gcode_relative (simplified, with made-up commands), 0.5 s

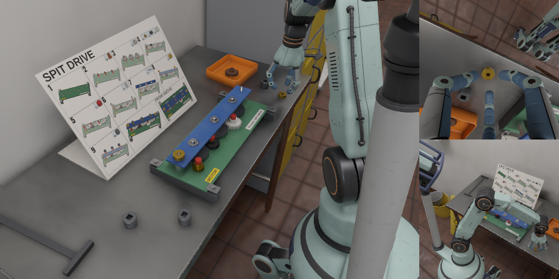R 250 -393 909, 0 1 -100, 9 100 1, 43, tips 0 -30 146, 26 14 146, -25 15 146. Base. Camera 9 547 1499, 36 -65 -67, -87 -50 1

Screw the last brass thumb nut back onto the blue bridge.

G91 G1 X-0.6 Y-0.4 Z-1.7 A0.2 B0.3 C0.6 S43.5
